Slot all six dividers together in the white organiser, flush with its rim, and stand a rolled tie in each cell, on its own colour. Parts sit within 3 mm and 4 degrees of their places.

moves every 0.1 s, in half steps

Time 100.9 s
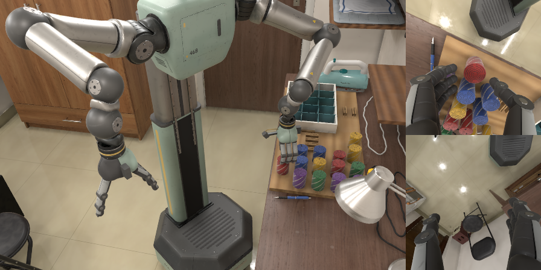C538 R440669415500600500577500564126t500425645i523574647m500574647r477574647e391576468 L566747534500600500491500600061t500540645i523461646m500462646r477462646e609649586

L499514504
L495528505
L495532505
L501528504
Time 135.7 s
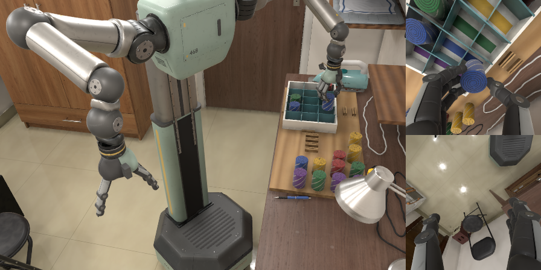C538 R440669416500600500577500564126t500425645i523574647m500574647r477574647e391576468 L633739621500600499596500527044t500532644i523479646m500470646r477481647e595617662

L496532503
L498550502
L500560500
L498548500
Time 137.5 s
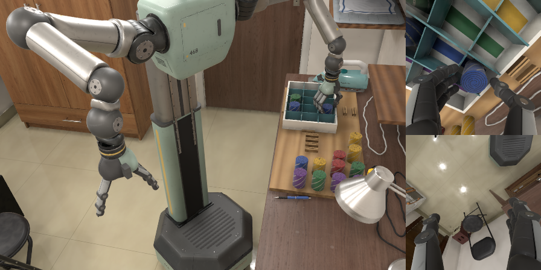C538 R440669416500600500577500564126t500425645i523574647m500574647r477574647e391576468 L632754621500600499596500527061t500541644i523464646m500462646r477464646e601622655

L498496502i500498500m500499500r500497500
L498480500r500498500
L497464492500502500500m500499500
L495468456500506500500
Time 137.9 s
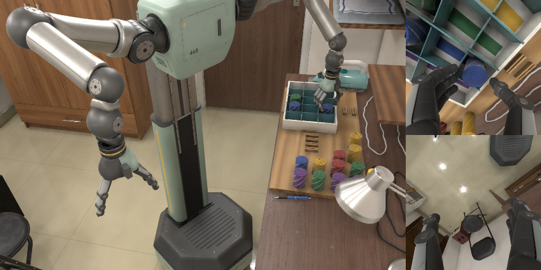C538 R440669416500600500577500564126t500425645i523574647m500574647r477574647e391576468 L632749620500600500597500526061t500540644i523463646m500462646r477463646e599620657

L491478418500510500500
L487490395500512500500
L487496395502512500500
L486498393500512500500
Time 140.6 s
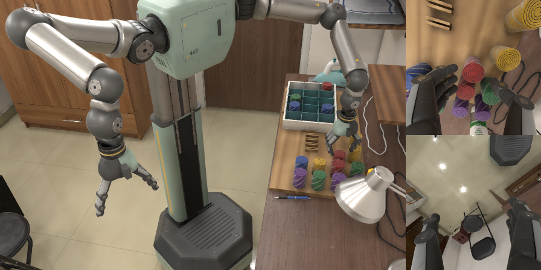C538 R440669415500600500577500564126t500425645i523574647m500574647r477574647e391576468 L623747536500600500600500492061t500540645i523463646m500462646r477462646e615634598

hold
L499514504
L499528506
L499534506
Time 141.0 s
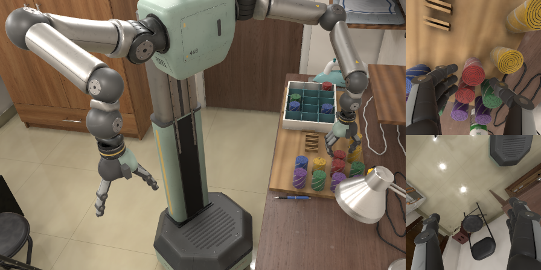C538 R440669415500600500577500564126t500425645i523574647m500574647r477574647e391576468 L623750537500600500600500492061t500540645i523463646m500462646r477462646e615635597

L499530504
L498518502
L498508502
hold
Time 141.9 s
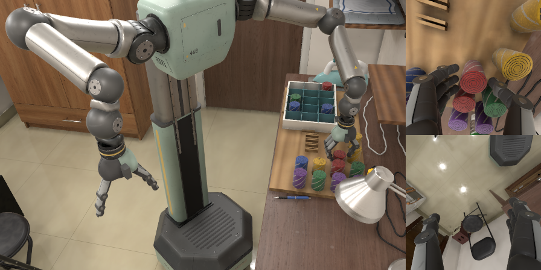C538 R440669415500600500577500564126t500425645i523574647m500574647r477574647e391576468 L622755537500600500600500492054t500537645i523466646m500465646r477466646e614638596

Lt500495500i500505500m500505500r500505500
Lt500495500i500505500m500505500r500505500
Lt500496500i500505500m500505500r500505500
Lt500501500i500505500m500499500r500505500
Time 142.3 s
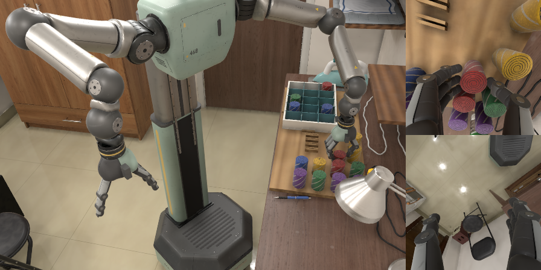C538 R440669415500600500577500564126t500425645i523574647m500574647r477574647e391576468 L622755537500600500600500492047t500533645i523471646m500469647r477471647e614638596

Lt500501500i500505500r500505500
Li500505500r500505500
Li500505500r500505500
Li500505500r500505500
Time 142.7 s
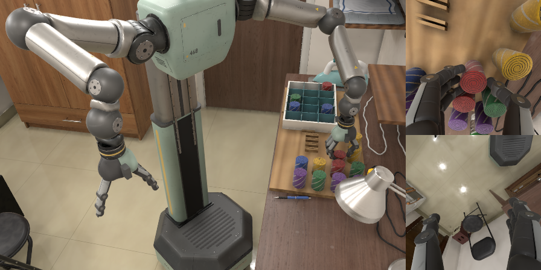C538 R440669415500600500577500564126t500425645i523574647m500574647r477574647e391576468 L622755537500600500600500492049t500534645i523477646m500468647r477477647e614638596

Li500505500r500505500
Li500505500r500501500
Li500505500r500499500
Lt500494499i500501499m500503499r500503499
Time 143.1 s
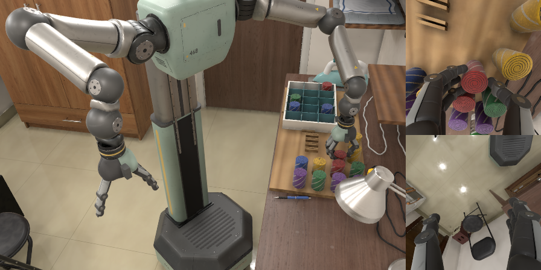C538 R440669415500600500577500564126t500425645i523574647m500574647r477574647e391576468 L622755537500600500600500492050t500535645i523481647m500468647r477479647e614638596

Lt500487497i500504498m500506499r500507498
Lt500482496i500506498m500509499r500509498
L498496502i500508497m500507499
L498480502t500487497i500508498
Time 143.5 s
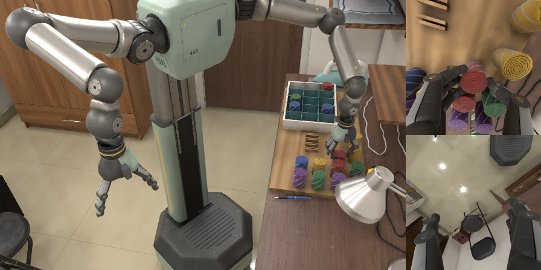C538 R440669415500600500577500564126t500425645i523574647m500574647r477574647e391576468 L622755537500600500600500492044t500532644i523480646m500470646r477480647e614638596

L500458502
L499430506
L499412516500498500500t500486497m500507499r500509497
L502420546500492500500t500485496i500509497m500508498
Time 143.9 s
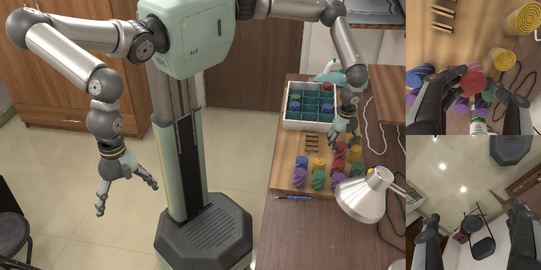C538 R440669415500600500577500564126t500425645i523574647m500574647r477574647e391576468 L622741538500600500600500493044t500532644i523481647m500470646r477480647e616631602

L503442579500486500500
L504466599500484500500e495474592
L503482605500482500500e489478591
L503494607500480502500
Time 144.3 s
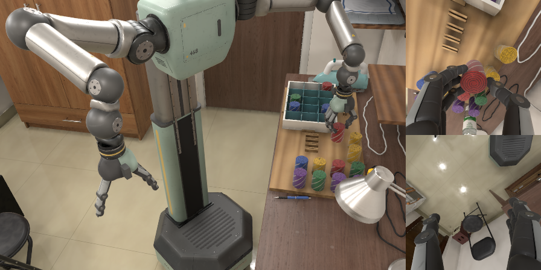C538 R440669416500600500577500564126t500425645i523574647m500574647r477574647e391576468 L623732558501600500600499504044t500532644i523481646m500470646r477480647e615625622

L503500605500482502500
L503500607500482500500
L503498607500482500500
L503498607500480500500
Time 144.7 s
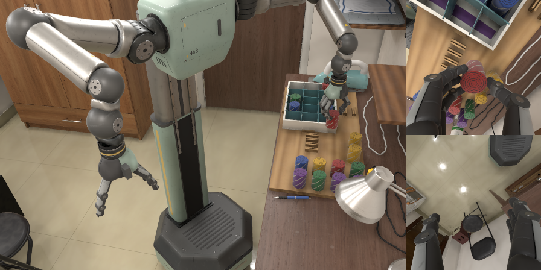C538 R440669415500600500577500564126t500425645i523574647m500574647r477574647e391576468 L624732581500600500598500518044t500532644i523481646m500470646r477480647e608622642

L501500605500480500500
L501500607500482500500
L503498607500482500500
L503498607500482500500
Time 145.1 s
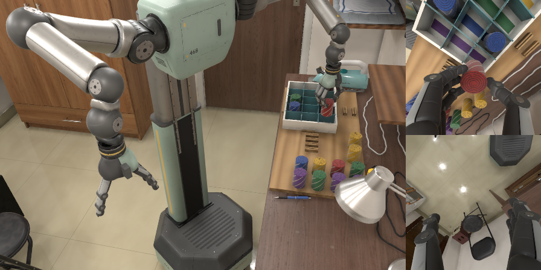C538 R440669416500600500577500564126t500425645i523574647m500574647r477574647e391576468 L625732603500600500595500532044t500532644i523481646m500470646r477480647e598618659

L503500605500480500500e451486557
L502500609502480500500e448488553
L503498605500482500500e451488547
L503496605500482500500e452488540
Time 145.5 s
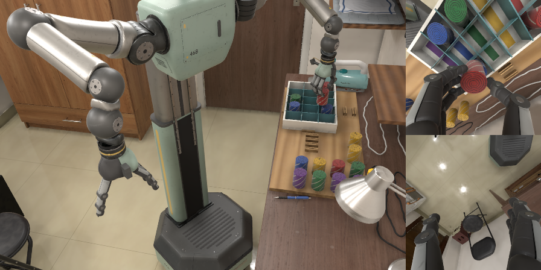C538 R440668416500600500577500564126t500425645i523574647m500574647r477574647e391577468 L626733626500600500589500546044t500532644i523481646m500470646r477480647e586615671

L503498605500482500500
L501500605500482500500
L501498605500480500500
L503500605502480500500
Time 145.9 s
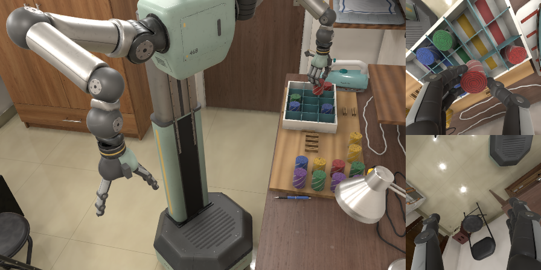C538 R440669416500600500577500564126t500425645i523574647m500574647r477574647e391576468 L627733649500600500581500558044t500532644i523481646m500470646r477480647e577612677

L503502607502482500500
L501510603500482498500e480504511
L500518597500482498500
L501526569500488500500
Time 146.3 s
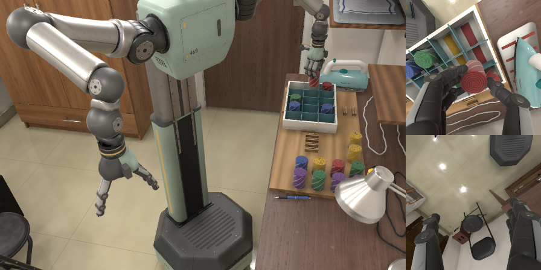C538 R440669416500600500577500564126t500425645i523574647m500574647r477574647e391576468 L627735672500600500572500569044t500532644i523481646m500470646r477480647e573612680

L502526536500494500500
L500516514
hold
hold
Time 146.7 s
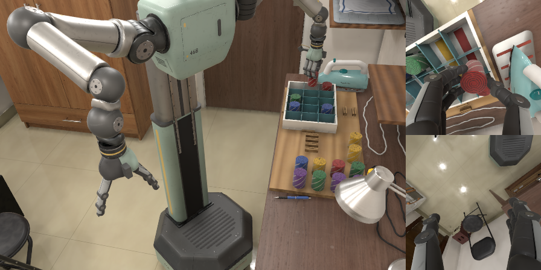C538 R440669416500600500577500564126t500425645i523574647m500574647r477574647e391576468 L628739676500600500571500571044t500532644i523481646m500470646r477480647e575613679

hold
hold
hold
hold
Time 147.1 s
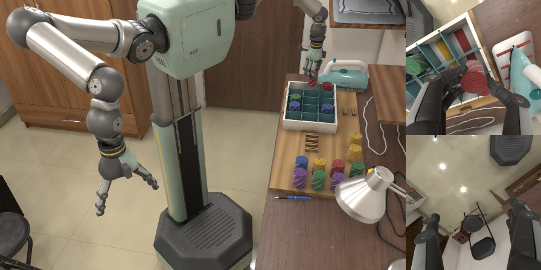C538 R440669416500600500577500564126t500425645i523574647m500574647r477574647e391576468 L628739677500600500571500571044t500532644i523481646m500470646r477480647e575613679

hold
L498500498
hold
hold
hold
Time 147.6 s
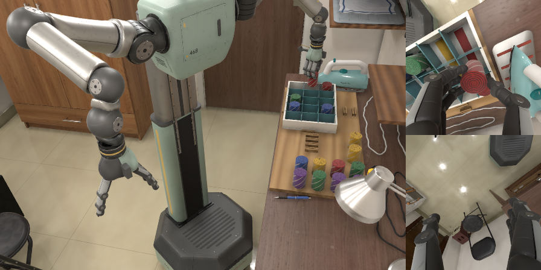C538 R440669416500600500577500564126t500425645i523574647m500574647r477574647e391576468 L628739676500600500571500571044t500532644i523481646m500470646r477480647e575613679

L496514501
L496532501
L498552500
L498560502
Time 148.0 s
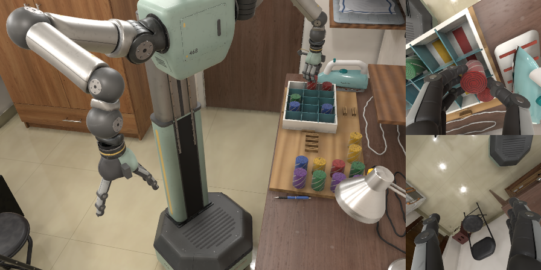C538 R440669416500600500577500564126t500425645i523574647m500574647r477574647e391576468 L627746676500600500571500571044t500532644i523481646m500470646r477480647e579616676

L498548502
L498528500
L498512500
L498504500t500489498i500506498m500506499r500507498e509498492
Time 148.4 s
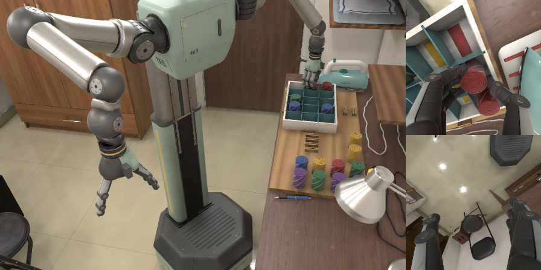C538 R440669416500600500577500564126t500425645i523574647m500574647r477574647e391576468 L628754676500600500571500571044t500532644i523481646m500470646r477480647e583619673

Lt500496500i500502500m500502500r500502500e507496495
Lt500501500i500499500m500499500r500499500
hold
Li500499500m500499500r500499500
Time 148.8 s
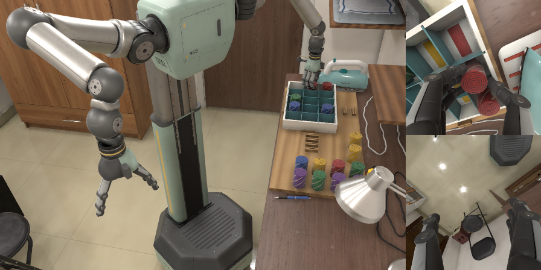C538 R440669416500600500577500564126t500425645i523574647m500574647r477574647e391576468 L628754676500600500571500571048t500534645i523480646m500469646r477479647e584619672

Lt500500499i500499500m500499500r500498500
Lt500502500i500496500m500497500r500496500
Lt500507500i500490500m500493500r500490500
Lt500509501i500485500m500493501r500485500
Lt500506500i500487500m500495500r500488500
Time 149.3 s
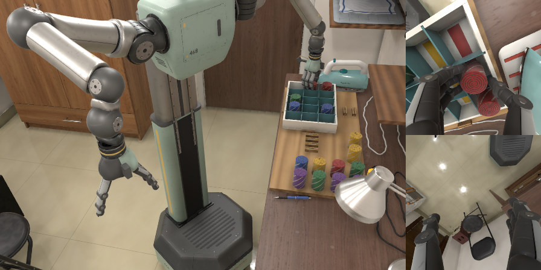C538 R440669416500600500577500564126t500425645i523574647m500574647r477574647e391576468 L627754676500600500571500571057t500539645i523472647m500464646r477470647e584619672

Lt500502500i500492500m500499500r500493500
Lt500499500m500501500
L498496500t500499500i500497500m500499500r500498500
L498478500t500498500m500499500r500498500
